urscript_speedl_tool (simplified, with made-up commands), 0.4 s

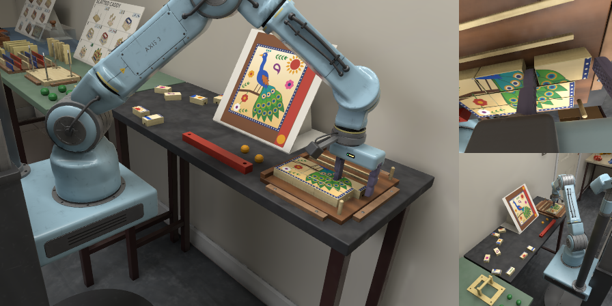R 259 408 723, 0 100 0, 68 0 -73, 64. Base. Camera 443, 2 45 90, 100 -4 0

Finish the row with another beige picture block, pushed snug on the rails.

speedl(in_tool([0.000, 0.004, -0.020, 0.30, 0.00, 0.00]), a=5)
rq_move(28)
set_base([0.000, 0.000, 0.000])
